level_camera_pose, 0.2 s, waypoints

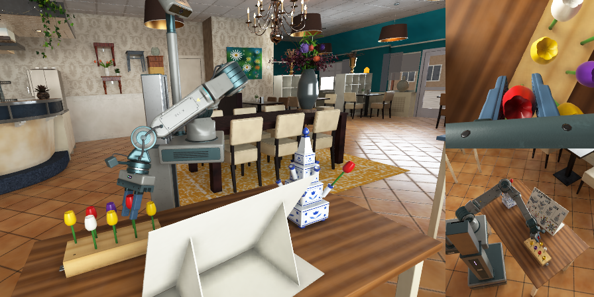R -286 350 655, -21 93 -30, -83 -1 56, 28. Base. Camera 487, -1 24 97, 100 4 0
R428587414479593470417499556028 B500500500

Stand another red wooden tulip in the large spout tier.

R435580412480593470416499555021
